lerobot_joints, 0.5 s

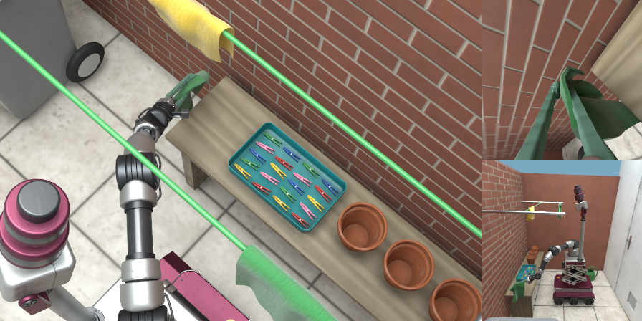R joints -47 81 -4 62 -129 42 29, 719 510 623, 93 20 -32, -14 -60 -79, 2. Torso joints 17. Camera 24 -278 2602, 28 23 -93, 67 -75 2
{"j1.pos": -47.4, "j2.pos": 81.0, "j3.pos": -3.5, "j4.pos": 61.6, "j5.pos": -129.0, "j6.pos": 41.8, "j7.pos": 28.9, "grip.pos": 3, "t1.pos": 17.3}

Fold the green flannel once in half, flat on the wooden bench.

{"j1.pos": -45.3, "j2.pos": 80.8, "j3.pos": -4.9, "j4.pos": 57.0, "j5.pos": -125.4, "j6.pos": 27.5, "j7.pos": 12.4, "grip.pos": 0, "t1.pos": 17.3}
